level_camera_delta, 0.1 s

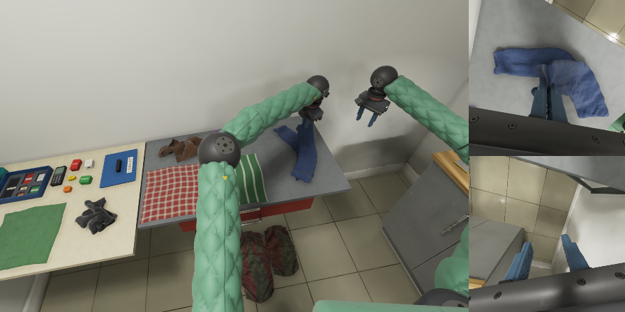R 519 734 805, 0 100 0, -60 0 80, 47. L 262 742 807, -4 99 10, 41 11 -91, 4. Base. Camera 1645, -6 75 65, 100 7 0

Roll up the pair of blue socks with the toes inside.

R500500500 L501513516503499502497 B500500500
